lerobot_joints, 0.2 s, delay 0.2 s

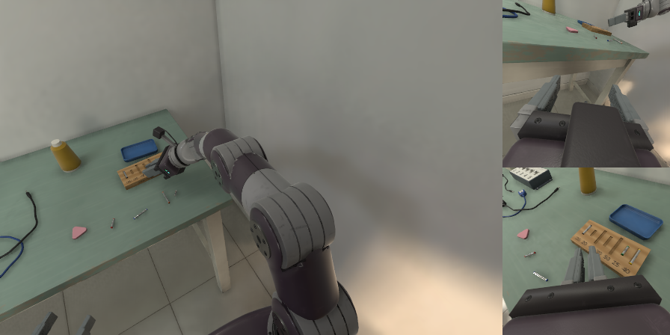R joints 4 33 56 40 -102 -43 -112, 660 -85 862, 54 63 -56, 76 -65 0, 13. L joints 48 55 43 98 -85 -83 -10, 393 227 757, 77 -63 -13, -61 -78 12, 94. Torso joints 601. Camera 10 -42 1477, 58 -37 -73, -54 -84 0
{"right_j1.pos": 4.4, "right_j2.pos": 32.5, "right_j3.pos": 55.8, "right_j4.pos": 39.6, "right_j5.pos": -101.8, "right_j6.pos": -43.0, "right_j7.pos": -111.5, "right_grip.pos": 14, "left_j1.pos": 47.9, "left_j2.pos": 55.1, "left_j3.pos": 43.2, "left_j4.pos": 98.1, "left_j5.pos": -85.0, "left_j6.pos": -83.5, "left_j7.pos": -9.6, "left_grip.pos": 100, "t1.pos": 600.7}

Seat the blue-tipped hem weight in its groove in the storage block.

{"right_j1.pos": 6.0, "right_j2.pos": 40.7, "right_j3.pos": 48.3, "right_j4.pos": 35.7, "right_j5.pos": -112.3, "right_j6.pos": -59.4, "right_j7.pos": -113.4, "right_grip.pos": 14, "left_j1.pos": 47.9, "left_j2.pos": 55.1, "left_j3.pos": 43.2, "left_j4.pos": 98.1, "left_j5.pos": -85.0, "left_j6.pos": -83.5, "left_j7.pos": -9.6, "left_grip.pos": 100, "t1.pos": 600.7}
